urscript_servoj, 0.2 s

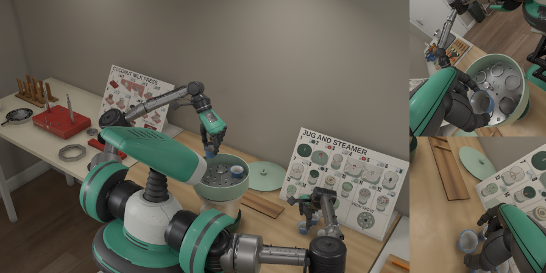R joints 118 71 -113 102 104 -45 -18, 553 -270 61, 0 0 -100, 73 68 0, 41, tips 14 8 124, 15 85 125, 6 44 74, -10 40 66, -22 39 59. L joints 118 42 -75 94 132 -88 -45, 442 70 301, 0 0 -100, 28 96 0, 27, tips 15 -17 124, 16 -73 125, 7 -45 63, -10 -43 56, -22 -42 51. Torso joints 177. Base. Camera -666 -752 1234, 67 51 -54, 60 -80 -2
servoj([2.0529, 1.2307, -1.9795, 1.7774, 1.8158, -0.7816, -0.3129]) # right
rq_move(145) # right
set_thumb([0.014, 0.008, 0.124]) # right
set_index([0.015, 0.085, 0.125]) # right
set_middle([0.006, 0.044, 0.074]) # right
set_ring([-0.010, 0.040, 0.066]) # right
set_little([-0.022, 0.039, 0.059]) # right
servoj([2.0508, 0.7384, -1.3142, 1.6394, 2.2978, -1.5386, -0.7836]) # left
rq_move(184) # left
set_thumb([0.015, -0.017, 0.124]) # left
set_index([0.016, -0.073, 0.125]) # left
set_middle([0.007, -0.045, 0.063]) # left
set_ring([-0.010, -0.043, 0.056]) # left
set_little([-0.022, -0.042, 0.051]) # left
set_torso([0.177])
set_base([0.000, 0.000, 0.0000])

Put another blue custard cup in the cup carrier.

servoj([2.0519, 1.2289, -1.9800, 1.7761, 1.8154, -0.7810, -0.3123]) # right
set_index([0.015, 0.086, 0.125]) # right
set_little([-0.021, 0.039, 0.060]) # right
servoj([2.0252, 0.7551, -1.2790, 1.7884, 2.3608, -1.5315, -0.8073]) # left
rq_move(224) # left
set_thumb([0.017, -0.030, 0.122]) # left
set_index([0.016, -0.060, 0.123]) # left
set_ring([-0.011, -0.042, 0.057]) # left
set_base([0.000, 0.000, -0.0001])
